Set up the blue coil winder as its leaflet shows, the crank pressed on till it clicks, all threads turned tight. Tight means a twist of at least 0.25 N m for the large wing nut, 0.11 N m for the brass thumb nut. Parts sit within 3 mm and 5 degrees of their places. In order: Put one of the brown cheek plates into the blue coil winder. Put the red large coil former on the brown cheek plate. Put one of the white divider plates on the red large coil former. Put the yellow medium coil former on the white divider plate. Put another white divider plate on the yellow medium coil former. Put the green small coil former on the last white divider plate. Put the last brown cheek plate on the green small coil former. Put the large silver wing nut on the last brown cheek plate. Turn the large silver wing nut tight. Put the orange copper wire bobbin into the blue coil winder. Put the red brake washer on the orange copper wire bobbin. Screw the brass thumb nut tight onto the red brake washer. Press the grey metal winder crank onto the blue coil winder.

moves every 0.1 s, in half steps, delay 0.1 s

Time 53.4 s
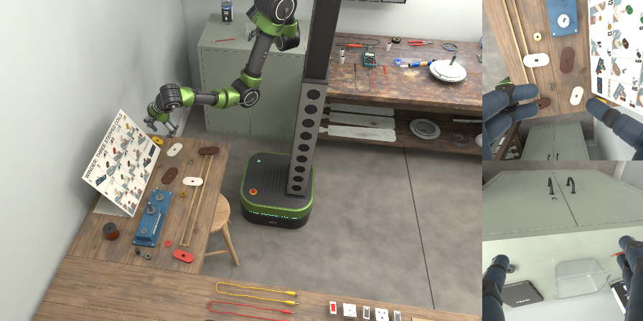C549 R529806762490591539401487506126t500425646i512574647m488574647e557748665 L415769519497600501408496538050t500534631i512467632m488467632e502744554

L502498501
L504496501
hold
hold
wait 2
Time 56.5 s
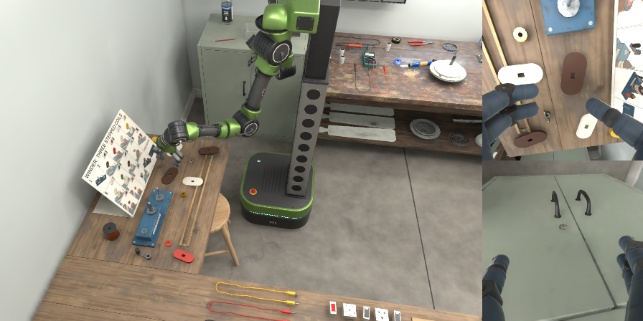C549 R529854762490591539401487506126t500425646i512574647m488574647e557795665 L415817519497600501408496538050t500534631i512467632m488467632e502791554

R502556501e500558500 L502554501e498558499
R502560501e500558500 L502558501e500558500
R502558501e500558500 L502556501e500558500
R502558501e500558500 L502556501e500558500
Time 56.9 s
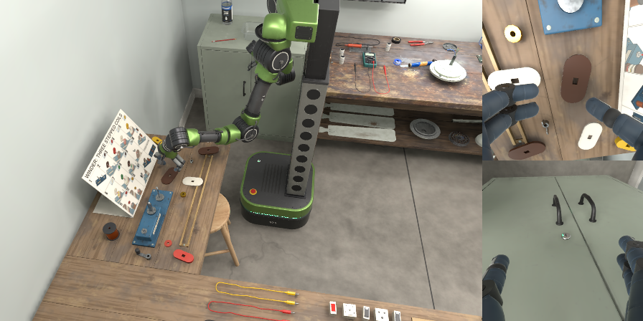C549 R529863762490591539401487506126t500425646i512574647m488574647e557804665 L415826519497600501408496538050t500534631i512467632m488467632e502800554

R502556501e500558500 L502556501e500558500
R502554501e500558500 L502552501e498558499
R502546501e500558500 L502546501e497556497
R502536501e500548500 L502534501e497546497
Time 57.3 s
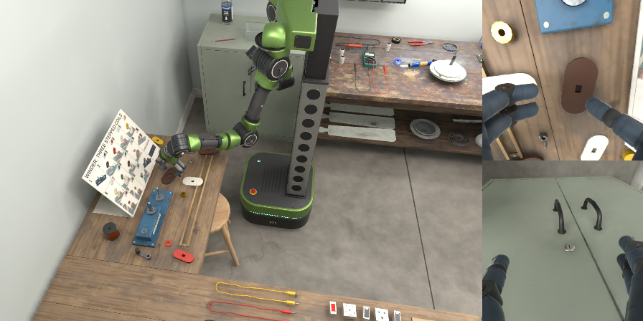C549 R529872762490591539401487506126t500425646i512574647m488574647e557813665 L415835519497600501408496538050t500534631i512467632m488467632e502809554

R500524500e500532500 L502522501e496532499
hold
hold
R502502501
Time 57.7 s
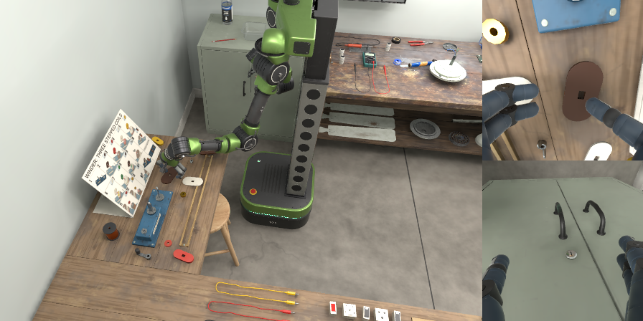C549 R529875762490591539401487506126t500425646i512574647m488574647e557817665 L415837519497600501408496538050t500534631i512467632m488467632e502813554

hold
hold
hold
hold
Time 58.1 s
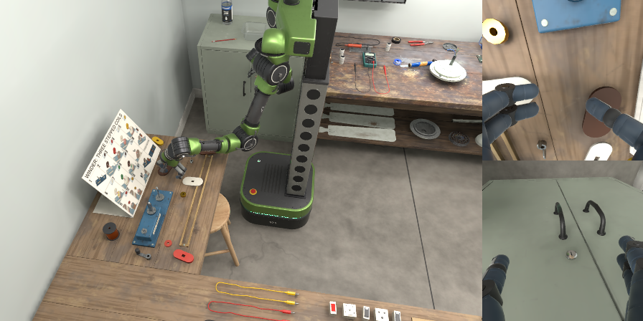C549 R529875762490591539401487506126t500425646i512574647m488574647e557817665 L415837519497600501408496538050t500534631i512467632m488467632e502813554

hold
hold
L492496521
L478494542
L462492568500502500500
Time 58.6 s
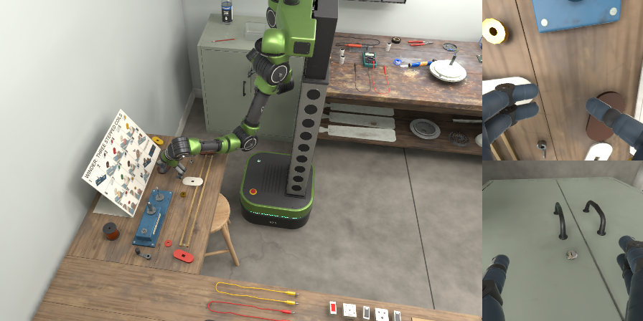C549 R529875762490591539401487506126t500425646i512574647m488574647e557817665 L414837521497600501408496538050t500534631i512467632m488467632e501813555

L453490586
L449492592500504500500
L452496590
L461506572
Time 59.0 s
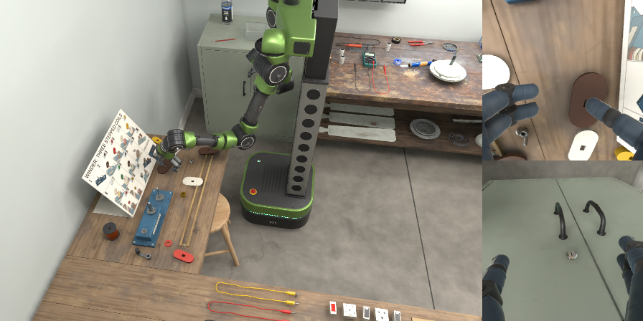C549 R529875762490591539401487506126t500425646i512574647m488574647e557817665 L407836533497600501408497540050t500534631i512467632m488467632e498812558

L472514554
L484514533
hold
L498504506
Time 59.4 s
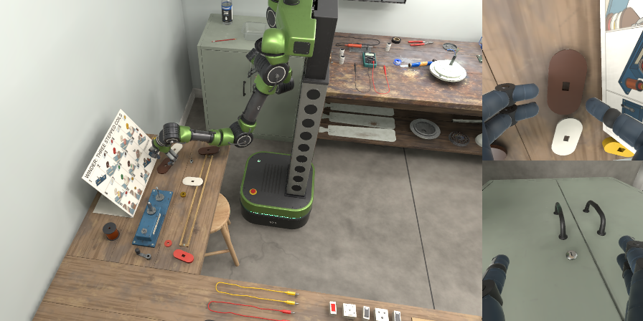C549 R529875762490591539401487506126t500425646i512574647m488574647e557817665 L402838542497600501408497540050t500534631i512467632m488467632e497812560

hold
hold
hold
L502514501
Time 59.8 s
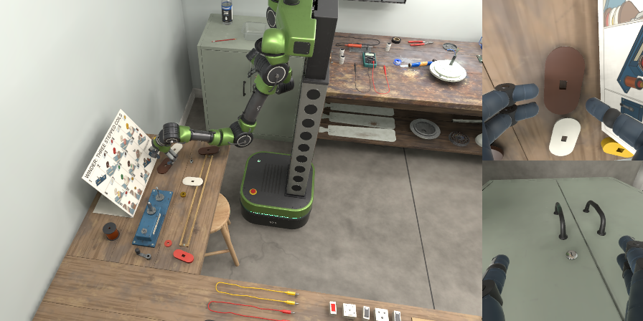C549 R529875762490591539401487506126t500425646i512574647m488574647e557817665 L402839542497600501409497540050t500534631i512467632m488467632e497812560

L502530501
L502546501
L502552501
L502548501
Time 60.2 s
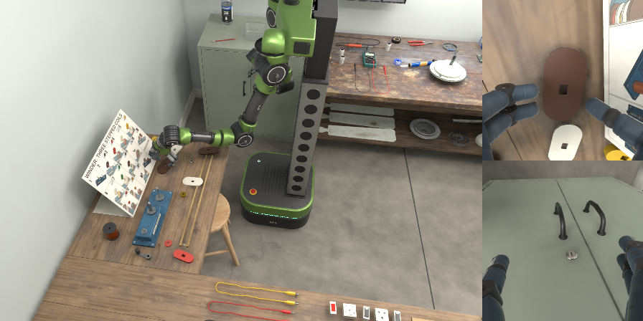C549 R529875762490591539401487506126t500425646i512574647m488574647e557817665 L402844542497600502408497540050t500534631i512467632m488467632e498813561

L502538501
L502524501
hold
hold
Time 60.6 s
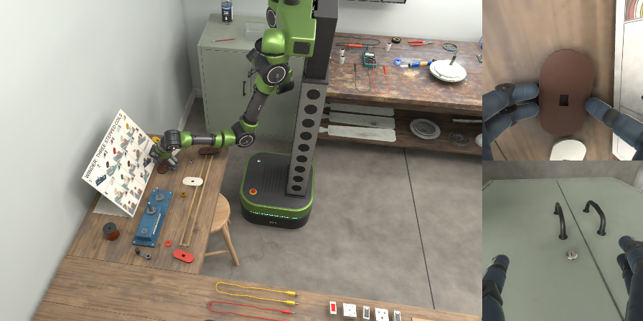C549 R529875762490591539401487506126t500425646i512574647m488574647e557817665 L402849542497600502409496540050t500533631i512467632m488467632e500813561

Lt500501500
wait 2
Li500505499m500505499
hold
Li500501499m500500499
Lt500495499i500501500m500501500
hold
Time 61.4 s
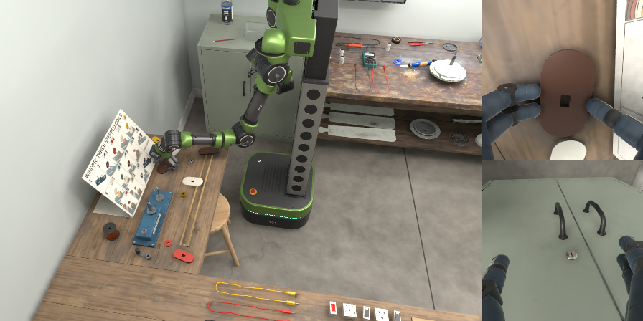C549 R529875762490591539401487506126t500425646i512574647m488574647e557817665 L402849542496600502409496540048t500533630i512468632m488468632e500813561

Lm500502500
Lt500496499i500502499
Lm500503499
hold
Lt500497498i500503498m500503498
Lt500497499i500503499
Lt500497499i500503499m500504499
L502498501
L502496501m500503500
L500492500
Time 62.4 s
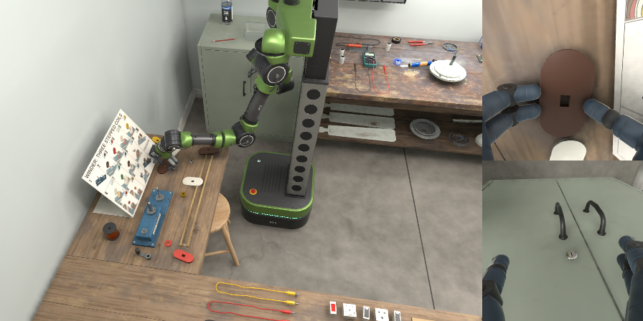C549 R529875762490591539401487506126t500425646i512574647m488574647e557817665 L402849542497600502409496540044t500531629i512470630m488470631e500813561

L500484500
L501474498
L503464497498506506500
L503454490496518515500t500495499i500503500m500503499
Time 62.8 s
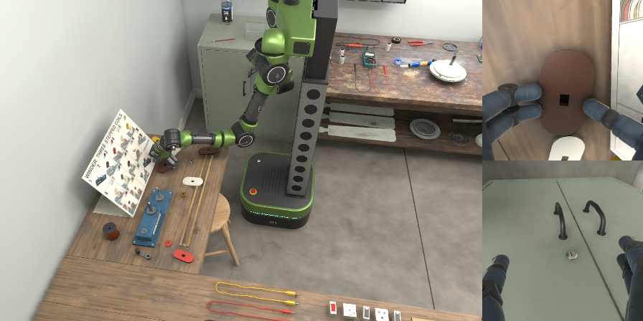C549 R529875762490591539401487506126t500425646i512574647m488574647e557817665 L402846542496600501409496541043t500530629i512470630m488470631e499813561

L504452485489532524500m500504499
L505454481484546533500t500494498i500504499
L507458477479556538500i500505499m500505499
L505462476475562539500t500493497i500506498m500506498
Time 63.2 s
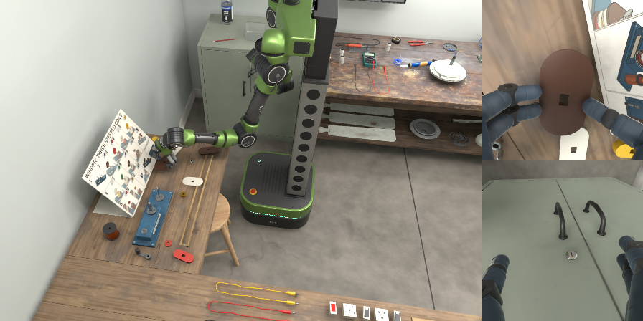C549 R529875762490591539401487506126t500425646i512574647m488574647e557817665 L402839539481598497421487560043t500530629i512470631m488470631e503814561

L503462474469566537500t500492497
L504460472464568533500
L503458468457572527500
L502454465453576520500t500490496i500508497m500508497
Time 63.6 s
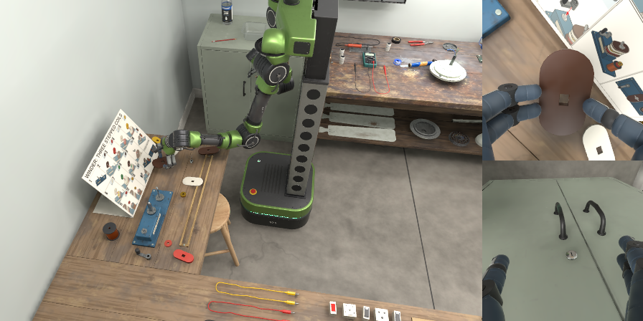C549 R529875762490591539401487506126t500425646i512574647m488574647e557817665 L402833535461591490450488586043t500530629i512470631m488470631e506815560

L500452463446578516500
L502452463442578513500
L502454463440574512500t500489495i500509497m500509497
L504456466440568514500
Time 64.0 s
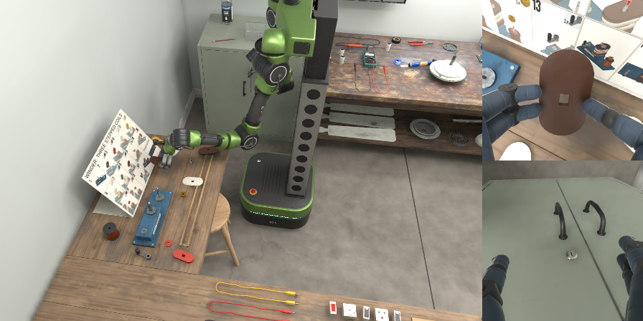C549 R529875762490591539401487506126t500425646i512574647m488574647e557817665 L401825528445582482494518598043t500530629i512470631m488470631e502813557

L503458468437562516500
L503460468435556517500
L503462468432554514500
L502464465426552510500
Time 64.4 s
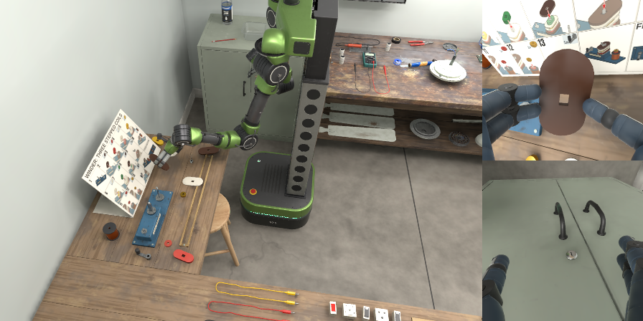C549 R529875762490591539401487506126t500425646i512574647m488574647e557817665 L401819523433570475518548586043t500530629i512470631m488470631e502813557

L501466461422550503500
L500468454418550495500
L502468451416550487500
L501470444415550478500
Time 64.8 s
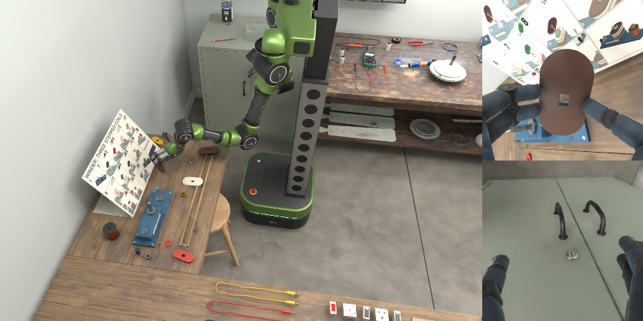C549 R529875762490591539401487506126t500425646i512574647m488574647e557817665 L401814516425557467537578551043t500530629i512470631m488470631e502813558

L500476442416550468500
L499482439418550460500
L497488439424548452500
L499492439432548445500
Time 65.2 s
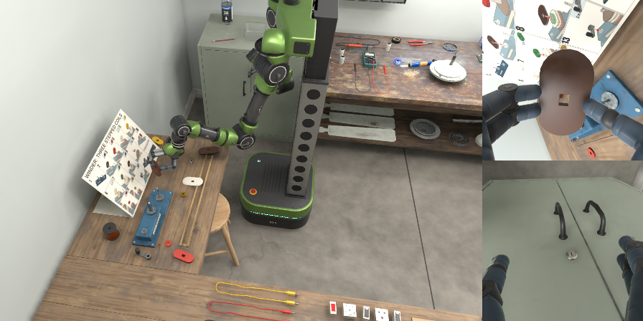C549 R529875762490591539401487506126t500425646i512574647m488574647e557817665 L400811506426556463560580500043t500530629i512470631m488470631e498812557

L498494441442548440500
L497496443452548436500
L496496447460548435500
L498494448467548434500
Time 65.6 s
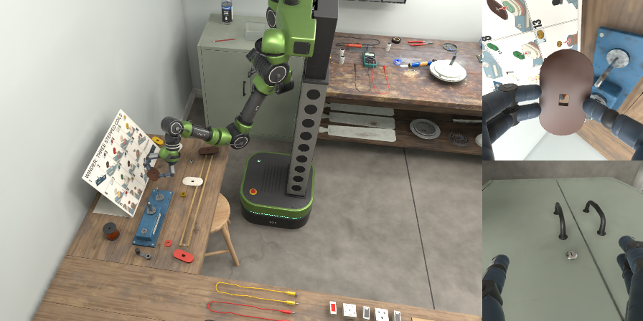C549 R529875762490591539401487506126t500425646i512574647m488574647e557817665 L400811497436568464577552462043t500530629i512470631m488470631e490808554

L498494448468552437500
L497494443467558439500
L498496441466566443500
L499496439466572443500
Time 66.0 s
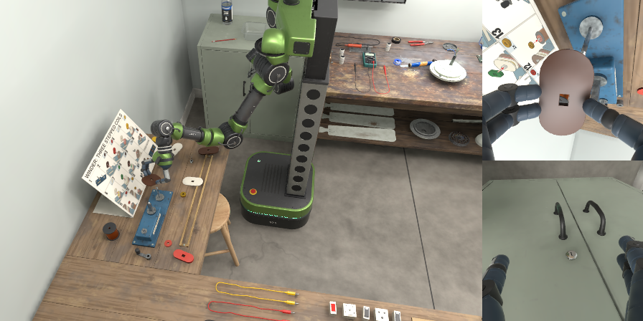C549 R529875762490591539401487506126t500425646i512574647m488574647e557817665 L399811488451581468572517432043t500530629i512470631m488470631e483803550

L499496439470574446500
L498496441478572446500
L497496445486570446500
L498498449494566446500
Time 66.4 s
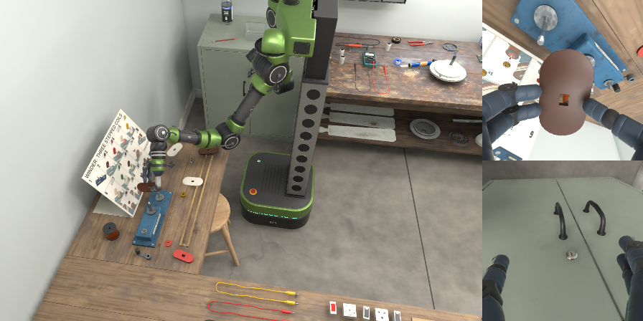C549 R529875762490591539401487506126t500425646i512574647m488574647e557817665 L399811479465590474540489409043t500530629i512470631m488470631e480800546

L498498449502564449500
L499500452508564450500
L499504454513560454500
L497510460519552455500
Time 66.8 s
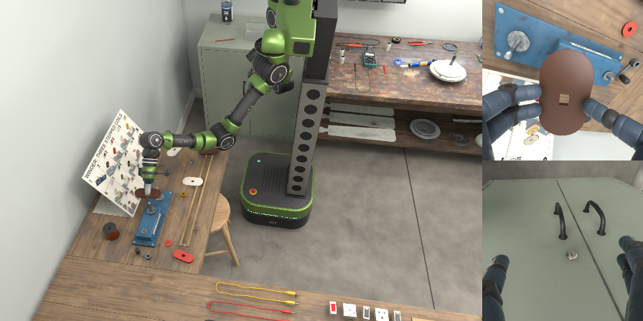C549 R529875762490591539401487506126t500425646i512574647m488574647e557817665 L398812472485598485503486401043t500530629i512470631m488470631e474793538

L499512468519538464500
hold
L502502492507510490500
hold
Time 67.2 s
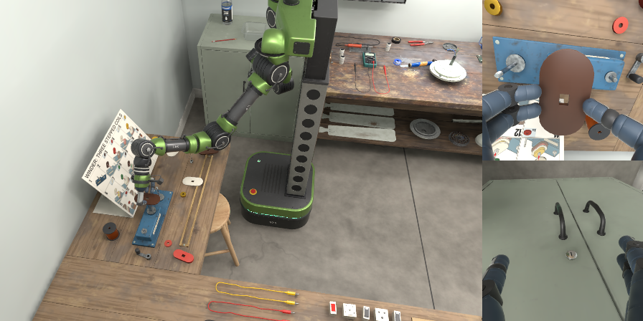C549 R529875762490591539401487506126t500425646i512574647m488574647e557817665 L398814468499600495485495401043t500530629i512470631m488470631e470786533

hold
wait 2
L502500501
L502504501504502501500
L502510499506502502500
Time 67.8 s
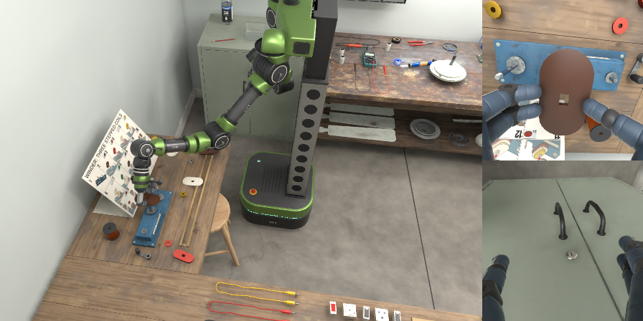C549 R529875762490591539401487506126t500425646i512574647m488574647e557817665 L398814468499600495485495401043t500530629i512470631m488470631e470786532

L504512499508502500500
L504512499508500500500
L502512499
L502512501
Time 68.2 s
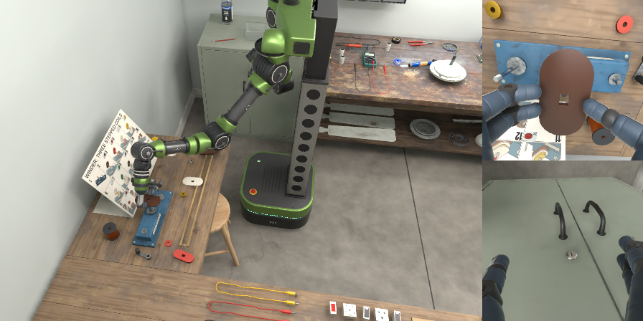C549 R529875762490591539401487506126t500425646i512574647m488574647e557817665 L398816467499600500484499401043t500530629i512470631m488470631e470786531

L502512501
L502512501
L502512501
L504514501
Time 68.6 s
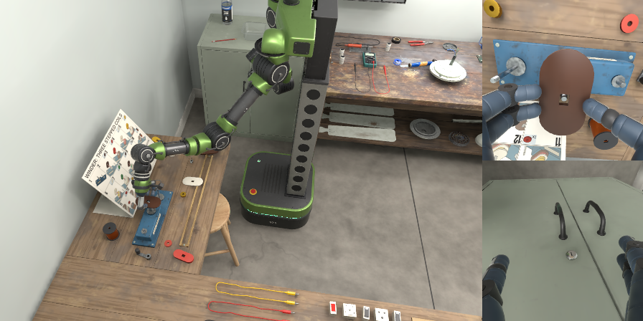C549 R529875762490591539401487506126t500425646i512574647m488574647e557817665 L398819467499600501484500401043t500530629i512470631m488470631e470786531

L504514501
L503514503
L501512502
L501512502
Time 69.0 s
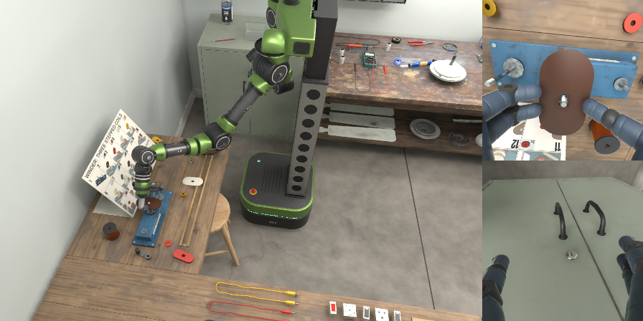C549 R529875762490591539401487506126t500425646i512574647m488574647e557817665 L398821467499600500484500401043t500530629i512470631m488470631e471787532

L502512501
L502512501
L502512501
L502512501
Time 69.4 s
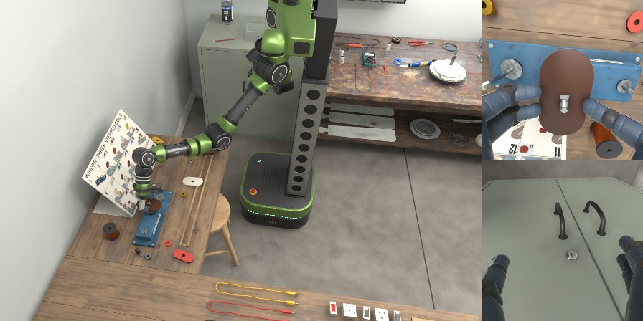C549 R529875762490591539401487506126t500425646i512574647m488574647e557817665 L398824467499600500484500401043t500530629i512470631m488470631e471787532

L502512501
L502512501
L502512501
L502512501
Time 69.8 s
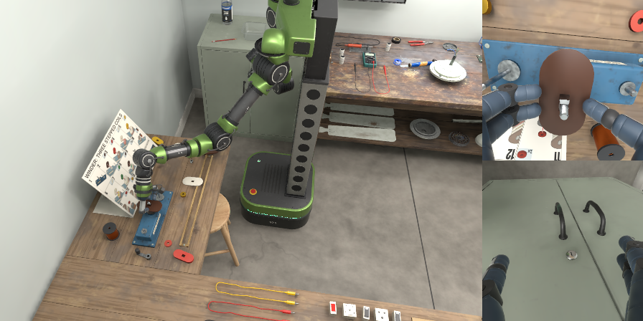C549 R529875762490591539401487506126t500425646i512574647m488574647e557817665 L398826467499600500484500401043t500530629i512470631m488470631e472787532

L502514501
L502514501
L504514501
L504512501
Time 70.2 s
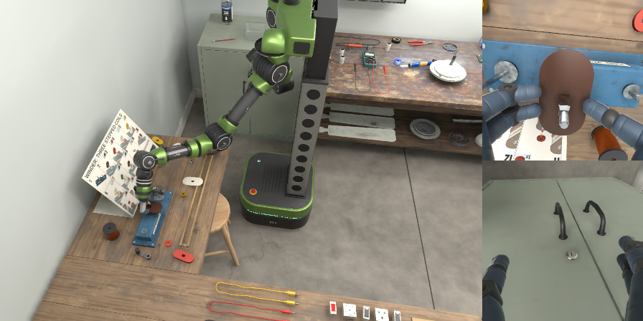C549 R529875762490591539401487506126t500425646i512574647m488574647e557817665 L398829467499600500484500401043t500530629i512470631m488470631e472788532

L504512501
L501512502
L501514502
L501514502
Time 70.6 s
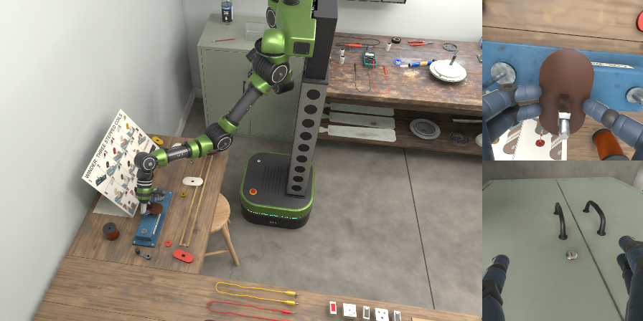C549 R529875762490591539401487506126t500425646i512574647m488574647e557817665 L398831467499600500484500401043t500530629i512470631m488470631e472788532

L502514501
L502512501
L502512501
L502508501
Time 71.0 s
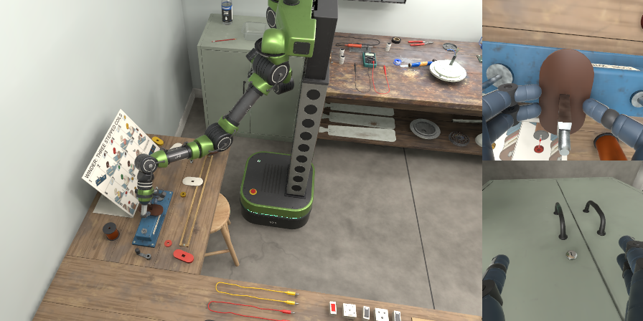C549 R529875762490591539401487506126t500425646i512574647m488574647e557817665 L398833467499600500484500401043t500530629i512470631m488470631e472789533

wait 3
Lt500493497i500506498m500506498
Lt500498500i500501500m500502500
L500496500t500501500i500499500m500499500
L500494500t500503501i500497501m500497501
L501488502t500504503i500496503m500496503
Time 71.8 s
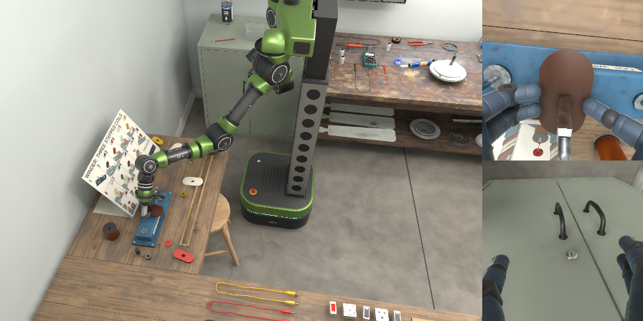C549 R529875762490591539401487506126t500425646i512574647m488574647e557817665 L398834467499600500484500401045t500531629i512469631m488469631e472788533

L501480502t500505504i500496504m500496504
L501470502
L502458501t500502502m500499501
L504440499
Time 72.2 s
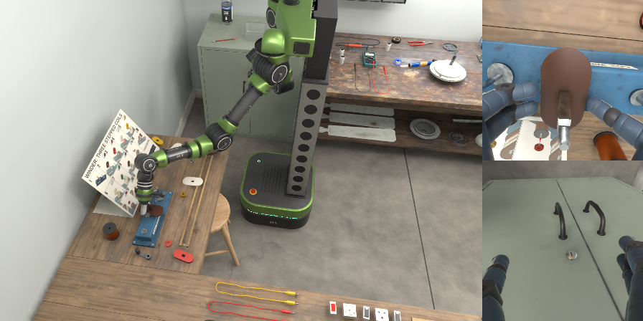C549 R529875762490591539401487506126t500425646i512574647m488574647e557817665 L398829467499600500484500401054t500536633i512465635m488465635e472788532

L510424494499502502500
L529422471497504503500
L549434445494506507500
L561464430485508515500
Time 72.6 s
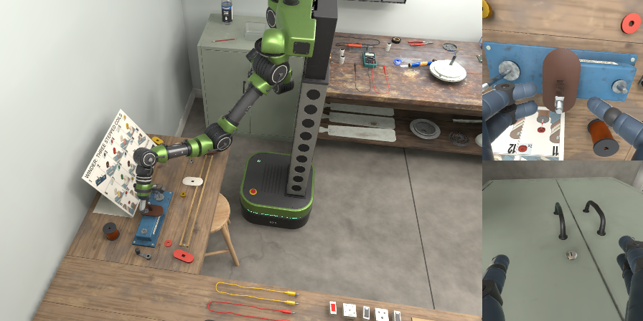C549 R529875762490591539401487506126t500425646i512574647m488574647e557817665 L401820463497600499482499402054t500536633i512465635m488465635e473788530

L566494427478510521500
L574520421474512520500
L581534411477514516500
L587544400481514507500
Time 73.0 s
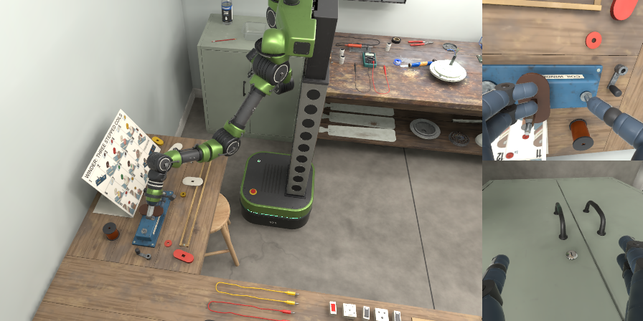C549 R529875762490591539401487506126t500425646i512574647m488574647e557817665 L411821450487598488477485404054t500536633i512465635m488465635e483795529

L591548393487516501500
L591550391493516494500
L591552393501516490500
L583548399511514484500
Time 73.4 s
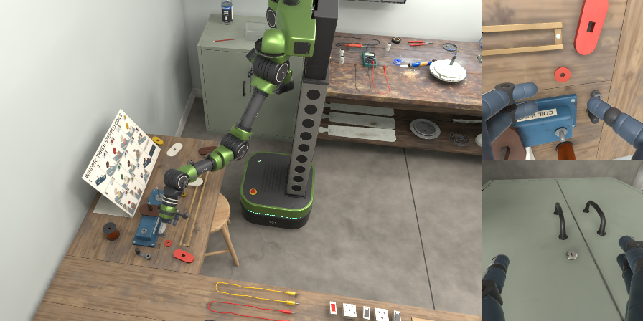C549 R529875762490591539401487506126t500425646i512574647m488574647e557817665 L427830431489598486467483407054t500536633i512465635m488465635e491796524

L574546409521514479500
L558544429522510481500
L541540449521508485500
L527528472
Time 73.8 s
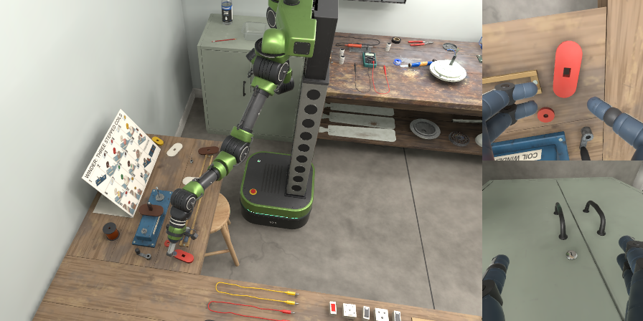C549 R529875762490591539401487506126t500425646i512574647m488574647e557817665 L435837421497600496461496408054t500536633i512465635m488465635e490786511

L514514487
hold
hold
hold
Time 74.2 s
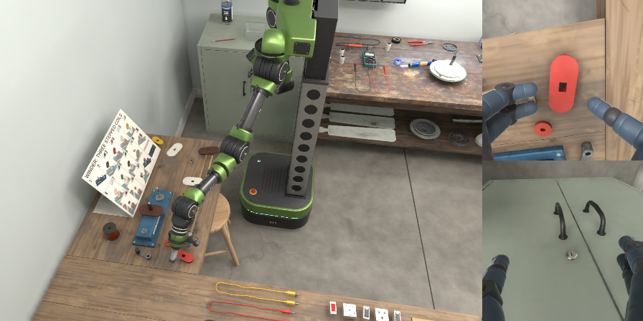C549 R529875762490591539401487506126t500425646i512574647m488574647e557817665 L436839419499600499460499408054t500536633i512465635m488465635e490783509

hold
L502512501501500498500t500499500i500501500
L502528501t500496499i500503499m500503499
L502544501t500497496i500503496m500503496
L502550501t500497499i500502499m500502499
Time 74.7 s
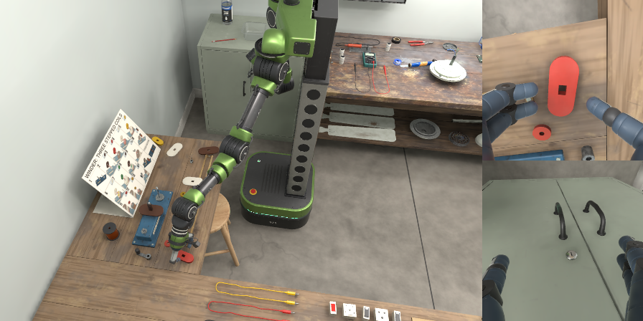C549 R529875762490591539401487506126t500425646i512574647m488574647e557817665 L437844419500600499460499408048t500533631i512468633m488468633e490782508

L502546501t500494498i500505499m500505499
L501536502t500500499i500500499m500500499
L501522502t500496497i500503498m500503498
Lt500502499i500500498m500500498
